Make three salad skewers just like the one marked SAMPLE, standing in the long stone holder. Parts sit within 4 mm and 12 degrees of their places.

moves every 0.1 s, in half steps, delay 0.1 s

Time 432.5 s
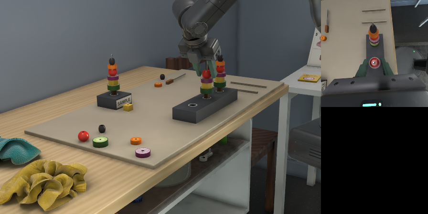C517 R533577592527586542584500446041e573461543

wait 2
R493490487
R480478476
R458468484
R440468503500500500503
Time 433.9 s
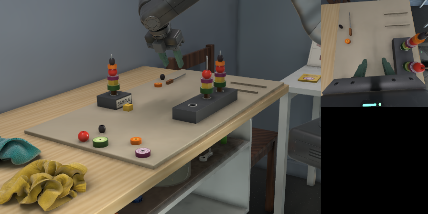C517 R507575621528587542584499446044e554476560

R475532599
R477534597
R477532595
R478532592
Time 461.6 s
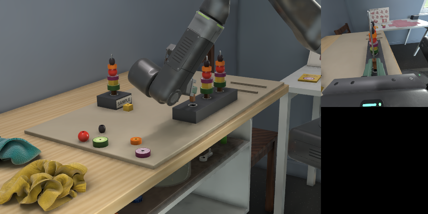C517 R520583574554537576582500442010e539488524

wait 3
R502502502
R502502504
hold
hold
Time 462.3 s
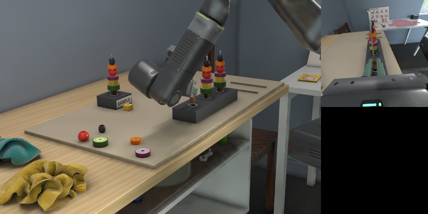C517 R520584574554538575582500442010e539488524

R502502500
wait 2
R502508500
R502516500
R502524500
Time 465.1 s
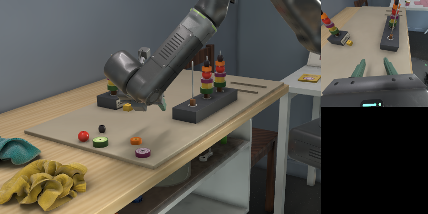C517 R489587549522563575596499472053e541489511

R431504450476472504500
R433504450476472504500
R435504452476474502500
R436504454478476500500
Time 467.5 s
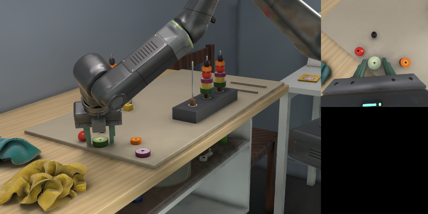C517 R457601526494587549599500512046e534499506

R502502502500500500496
R502500502
R502500502500500502497
R502500500
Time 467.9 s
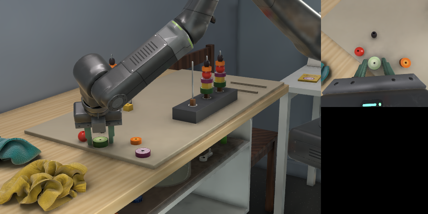C517 R457602527494587550599500512039e534499506

R502500500500500500497
hold
hold
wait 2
R504482502
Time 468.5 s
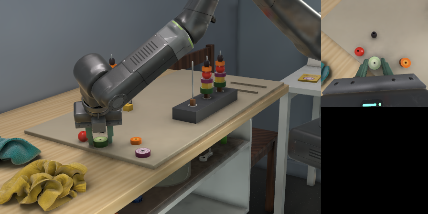C517 R457602526494587550599500512037e534499506

R509460505500498500500
R526442520500496500500
R543436534500492500500
R561438547500490500500
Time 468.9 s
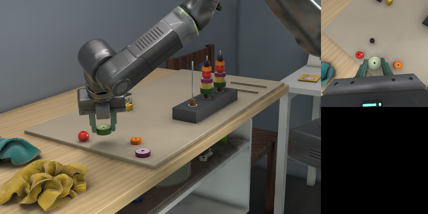C517 R462590530492587549599500516037e541489510

R569444554500488500500
R572448558500486500500
R572450558500488500500
R572450558500488500500
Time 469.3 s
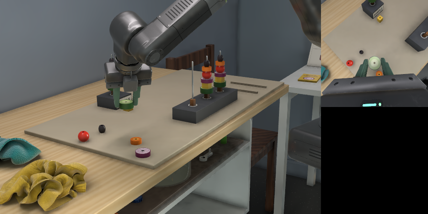C517 R478578542487587548597500525037e556472518

R572450558500488500500
R574450558502488500500
R574450558502488500500
R572450558500488500500
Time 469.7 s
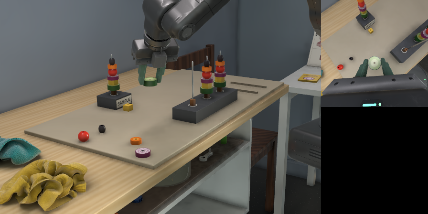C517 R494567555482587547594500535037e574460526

R572450558500488500500
R574454558500488500500
R574460558500490498500
R567474554502492498500
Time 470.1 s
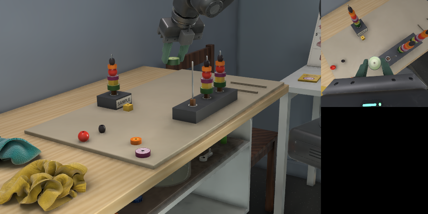C517 R509556567478587545590500543037e594452532

R559488547502494500500
R543504534
R528518522
R511520511
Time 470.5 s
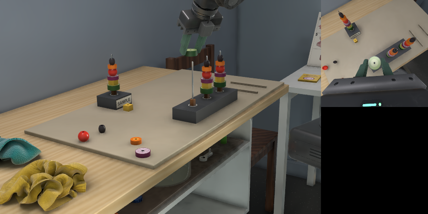C517 R519556575477587544589500546037e602451535

R502512504
R502506502
hold
hold
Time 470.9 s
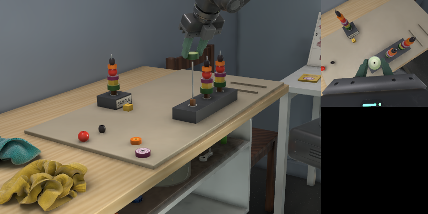C517 R520558575477587545589500546037e601451535

hold
R502512500
R502522500
R502534500
R500546500
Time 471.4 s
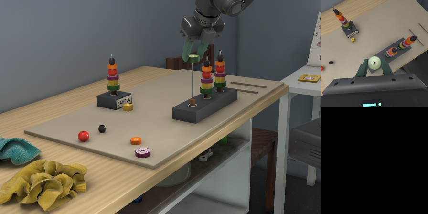C517 R520560575477587545589500546037e600451535

R500564502
R500580502
R500586502
R502584502
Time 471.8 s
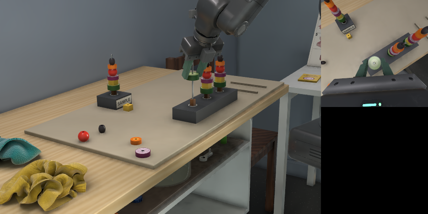C517 R519575575478587545589500545037e589454536

R504568500
R504548498498500500513
R502526500
hold
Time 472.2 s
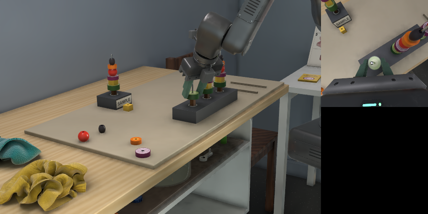C517 R519588575478587544589500545037e575459539

hold
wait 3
R504504502
R504506502
hold
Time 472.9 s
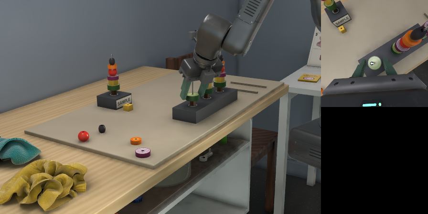C517 R520588575478587544589500545050e575460539

hold
hold
R511492487
R513480469502498502500
R495478448502494502500
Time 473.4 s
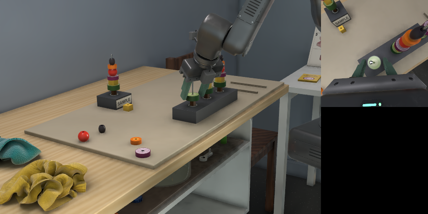C517 R521586573478587544589500546050e578458537

R466484441500488500485
R432496460500482500500
R411508488500478500500
R401514519500476500500
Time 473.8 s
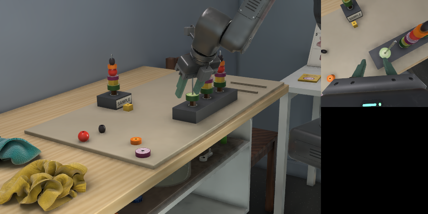C517 R510583563473586542584500555038e574460533

R406514543500476500500
R413512560500476500500
R420512570500478502500
R427512575500480502500
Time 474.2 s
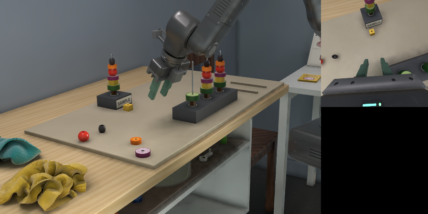C517 R492586571467587537574499567035e565465537

R431510577500480502500
R440510572500482502500
R452510563500486502500
R464512545500490502500
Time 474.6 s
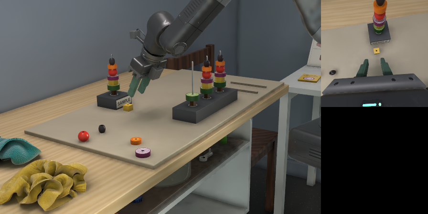C517 R476588587462587531563500578035e556472546

R477516530502492500500
R489514515
R498510504
R502502500500500502500
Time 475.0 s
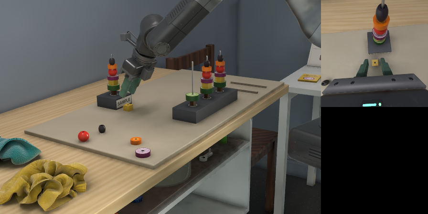C517 R470591595460587529558499581035e551477550

hold
hold
R504502500
R504504500500500500497
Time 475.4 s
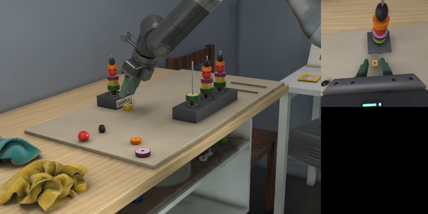C517 R470591595459587529558500581035e551477551

R504514500
R502524498
R502536500500502500500
R504544500
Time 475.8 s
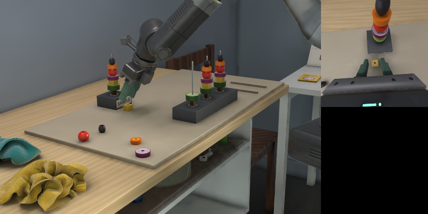C517 R470596595460587529559500581032e548479551

R504536500500500502497
R504524498
R504512498
R504506500500500500500
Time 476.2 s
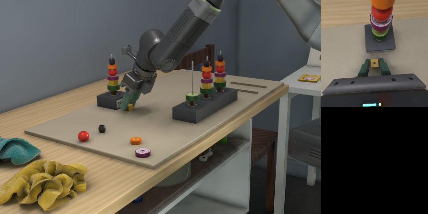C517 R470601595460587529559500581029e546482553

hold
R504502500500500500497
R504502498500500500496
hold
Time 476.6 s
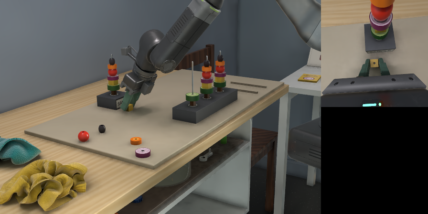C517 R470602595460587529559500581025e546482553

R504502500500500500497
R504502500
R504502500500500502497
hold
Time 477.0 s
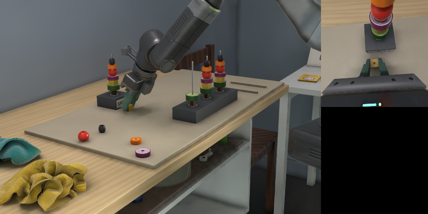C517 R470602595460587529559500581021e546482553

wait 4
R504502498
R504500496
hold
hold
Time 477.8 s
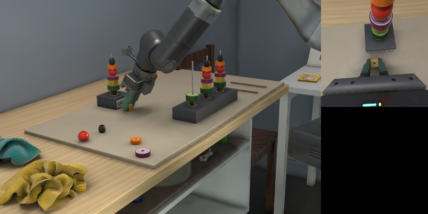C517 R470601595459587529559500581020e546482553

hold
R508482497502504500500
R512460497502508500500
R521444492500518500500
R531442489500528500500
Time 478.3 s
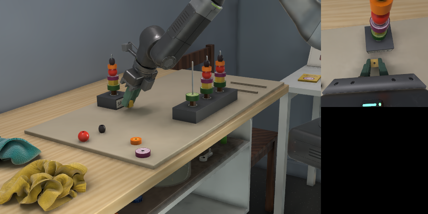C517 R471597595460587531561500579020e548479551

R537450487500534500500
R537462487500538500500
R537468487500538500500
R537468487500538500500
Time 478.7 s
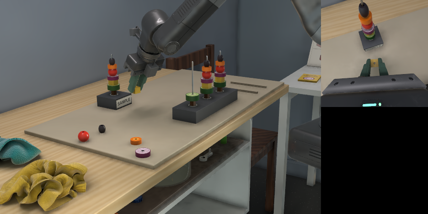C517 R479585591470587540581500559020e557471545

R539466486500538500500
R537466489500538500500
R537468487500536498500
R537468487500536498500
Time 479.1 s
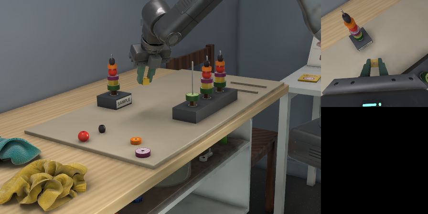C517 R486577588483587547594500534020e562467541

R537468487500538500500
R537468489502538500500
R539468488500538500500
R537468487500538500500
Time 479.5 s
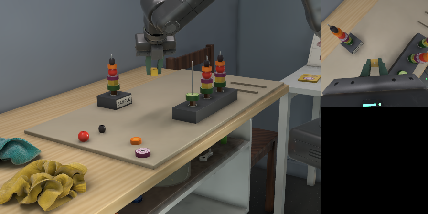C517 R493571586495587550600500510020e565465538

R537466487500538500500
R539468486500536498500
R539468486500536498500
R541468486500538500500
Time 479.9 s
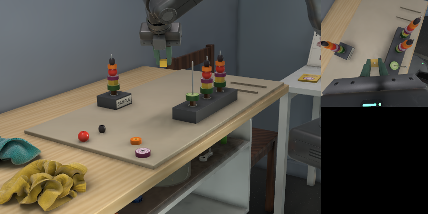C517 R501563583509587549598500481020e569463537

R547470486500538500500
R551472483500536500500
R556478481500532500500
R558488479500526498500
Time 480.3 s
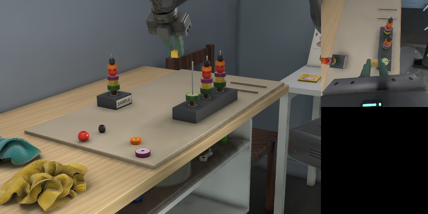C517 R511556579522587545589501455020e574460536

R549504483500518498500
R533516489500510500500
R518518494
R508512499
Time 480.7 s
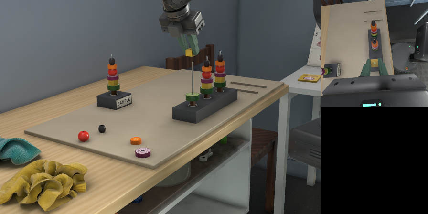C517 R521557575529587541581500442020e579458535

hold
hold
R500502500
hold
R502502500
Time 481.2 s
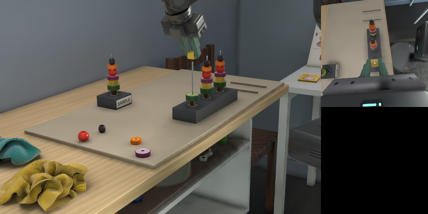C517 R521558575529587541582500442020e578458535

hold
R502506502
R502514502
R502522502
R502530500
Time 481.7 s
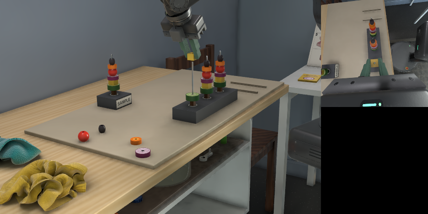C517 R521559575529587541582500442020e578458535

R502546500
R502564500
R502574502
R502576502
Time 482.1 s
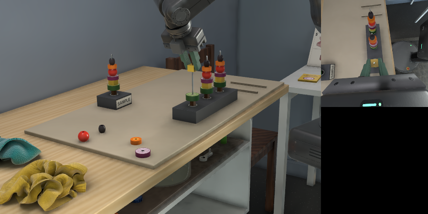C517 R521569575529587541582500442020e572461535

R502566500
R502550500
R502530500500500500512
R502512500
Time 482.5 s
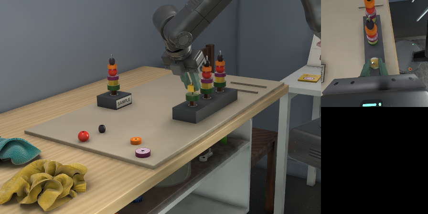C517 R521583575529586541581500442020e562467535

hold
hold
hold
hold
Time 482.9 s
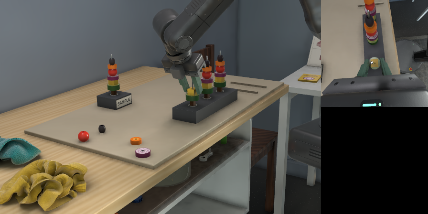C517 R521584575529587541582500442032e562467535

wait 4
R502502502
hold
hold
hold
R491490487
R479478468
R469476443500498500500
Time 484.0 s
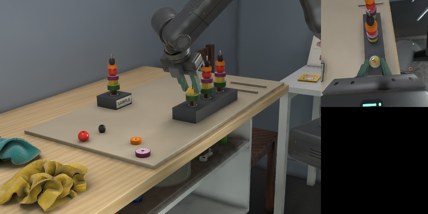C517 R518582572529587541582500442032e562466534

R461484425500494500518
R456500412500492500500
R455512406500492500500
R455518404498490500500
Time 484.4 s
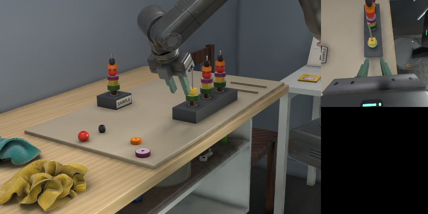C517 R510580556527586542584500446032e561468527

R455520404498490500500
R455520406500490500500
R455520404500490500500
R455518404498490500500
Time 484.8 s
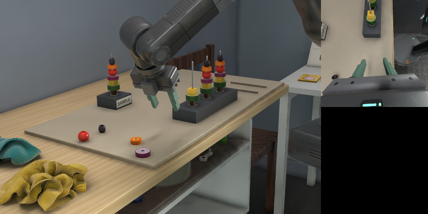C517 R498584532524586545588500453050e553476512

R455518408498490502500
R458516415498492502500
R465516427500492500500
R475518446500494500500
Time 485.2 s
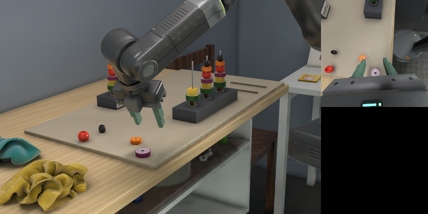C517 R489587515521587546591500459050e549482504

R485520465498496500500
R492516483
R497512494
hold
